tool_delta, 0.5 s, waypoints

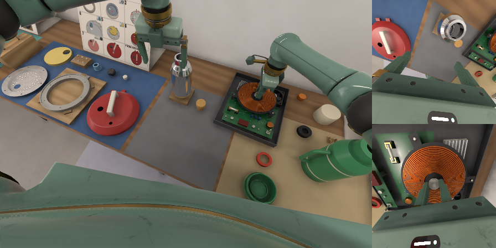R 308 521 429, 2 100 -1, 26 0 96, 25. L -66 335 399, 0 100 0, 98 0 -18, 110. Base. Camera 586, 0 88 47, 100 0 0

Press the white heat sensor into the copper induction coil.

R501500511500500500475 L500500500
